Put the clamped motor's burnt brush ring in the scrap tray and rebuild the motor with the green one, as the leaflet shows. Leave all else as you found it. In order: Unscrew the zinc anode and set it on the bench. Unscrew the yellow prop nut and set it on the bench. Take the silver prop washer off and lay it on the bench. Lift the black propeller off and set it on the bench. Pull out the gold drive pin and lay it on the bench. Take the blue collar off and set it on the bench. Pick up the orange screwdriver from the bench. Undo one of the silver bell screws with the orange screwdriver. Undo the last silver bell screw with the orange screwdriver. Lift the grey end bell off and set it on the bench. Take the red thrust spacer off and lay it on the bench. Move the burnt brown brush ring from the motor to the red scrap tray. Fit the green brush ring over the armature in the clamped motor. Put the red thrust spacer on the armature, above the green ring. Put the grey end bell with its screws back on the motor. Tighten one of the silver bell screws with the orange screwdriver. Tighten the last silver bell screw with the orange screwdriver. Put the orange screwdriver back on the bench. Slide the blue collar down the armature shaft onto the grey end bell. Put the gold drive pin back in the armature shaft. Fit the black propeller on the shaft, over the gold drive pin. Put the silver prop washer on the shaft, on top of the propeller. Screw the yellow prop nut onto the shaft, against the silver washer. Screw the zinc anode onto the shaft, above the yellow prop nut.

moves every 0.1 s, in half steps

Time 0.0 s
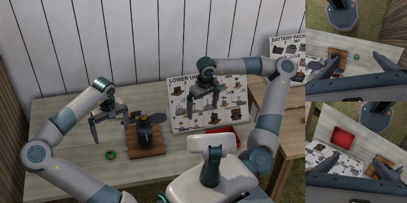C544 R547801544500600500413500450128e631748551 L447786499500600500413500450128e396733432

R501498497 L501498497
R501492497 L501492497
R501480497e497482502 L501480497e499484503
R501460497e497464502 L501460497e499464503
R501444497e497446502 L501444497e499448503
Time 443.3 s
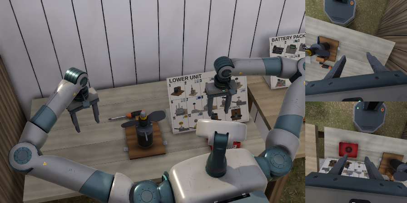C544 R564795536500600500402500482066e648739537 L421783509500600500417500444080e384743438

done
